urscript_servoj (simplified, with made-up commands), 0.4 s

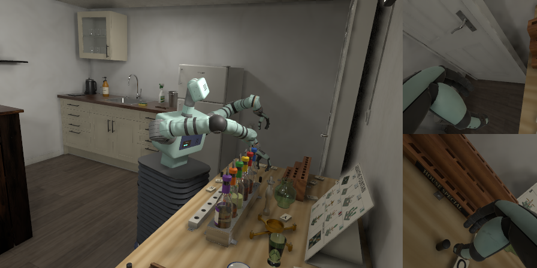R joints 124 4 -97 74 -126 74 -109, 485 211 904, 0 0 -100, 97 24 0, 30, tips 13 18 104, 18 60 105, 3 60 105. L joints -50 94 89 128 136 -144 150, 328 479 1073, 0 0 -100, -37 -93 0, 44, tips 13 -11 105, 18 -68 105, 3 -68 106. Torso joints 178. Base. Camera 1090 -1103 1448, -61 75 -25, 76 64 6
right: servoj([2.1606, 0.0775, -1.7002, 1.2999, -2.2028, 1.2906, -1.9055])
right: rq_move(160)
right: set_thumb([0.013, 0.018, 0.104])
right: set_index([0.018, 0.060, 0.105])
right: set_middle([0.003, 0.060, 0.105])
left: servoj([-0.8732, 1.6460, 1.5494, 2.2371, 2.3663, -2.5183, 2.6150])
left: rq_move(114)
left: set_thumb([0.013, -0.011, 0.105])
left: set_index([0.018, -0.068, 0.105])
left: set_middle([0.003, -0.068, 0.106])
set_torso([0.178])
set_base([0.000, 0.000, 0.0000])

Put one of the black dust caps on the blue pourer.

right: servoj([2.1146, 0.0682, -1.6751, 1.3016, -2.2711, 1.3065, -1.9042])
right: set_thumb([0.013, 0.018, 0.105])
right: set_middle([0.003, 0.061, 0.105])
left: servoj([-0.8721, 1.6467, 1.5423, 2.2382, 2.3599, -2.5124, 2.6122])
left: rq_move(113)
set_base([0.000, 0.000, 0.0004])
